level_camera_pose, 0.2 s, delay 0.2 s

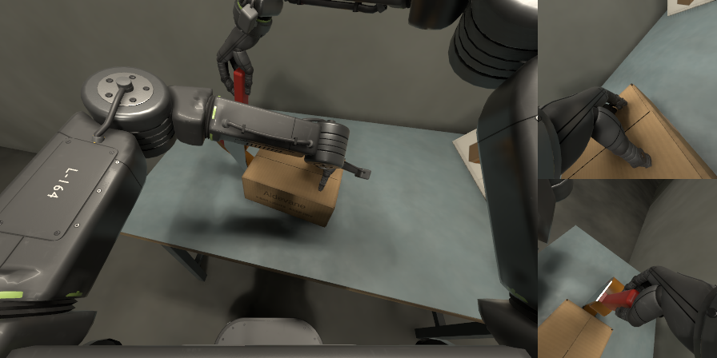R -59 207 428, 18 98 -3, -89 17 41, 18, tips 14 25 104, 19 56 105, 4 57 106, -9 36 47, -18 35 43. L 154 401 355, 1 100 3, -41 3 -91, 81, tips 13 10 102, 17 -88 105, 3 -90 105, -11 -90 103, -23 -88 85. Base. Head 0 50. Camera 516, 0 77 64, 100 0 0
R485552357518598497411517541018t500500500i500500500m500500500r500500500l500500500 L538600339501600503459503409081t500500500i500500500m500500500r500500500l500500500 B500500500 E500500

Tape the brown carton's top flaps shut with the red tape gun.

R489547357518598494412519543003t502534483i498476490m500475488r500499500l501499501 L538602339501600502460502408072t502496501i500499499m499511501r500501500
